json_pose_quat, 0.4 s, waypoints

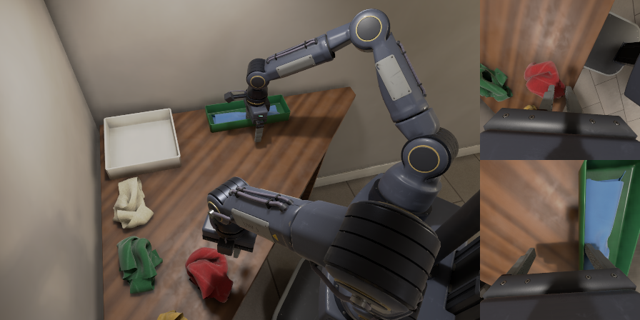R 561 -220 47, 0 0 -100, 71 -71 0, 100. L 382 234 132, 0 -1 -100, -97 -26 1, 22. Base. Camera 223 521 889, 28 -55 -78, -86 -50 4
{"right": {"position": [0.561, -0.220, 0.047], "rotation": [0.001, 0.924, 0.382, 0.000], "gripper": 0.100}, "left": {"position": [0.382, 0.234, 0.132], "rotation": [0.003, 0.793, -0.609, 0.000], "gripper": 0.022}, "base": [0.000, 0.000, 0.000]}

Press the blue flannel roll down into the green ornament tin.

{"right": {"position": [0.561, -0.220, 0.036]}, "base": [0.000, 0.000, 0.001]}
